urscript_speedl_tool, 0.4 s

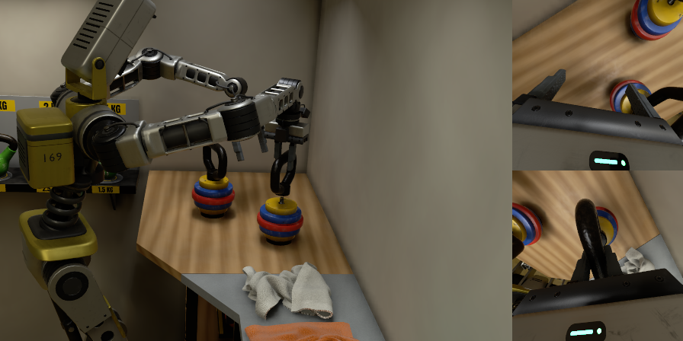R 110 585 1660, 0 100 0, 92 0 -39, 26. L 24 633 1891, 30 93 -23, -61 0 -79, 110. Base. Camera 813, 2 34 94, 100 -6 0

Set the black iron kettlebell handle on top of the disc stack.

speedl(in_tool([0.000, 0.001, 0.015, 0.03, 0.01, 0.00]), a=5) # right
rq_move(255) # right
speedl(in_tool([0.000, 0.000, 0.000, 0.00, 0.00, 0.00]), a=5) # left
rq_move(0) # left
set_base([0.000, 0.000, 0.000])
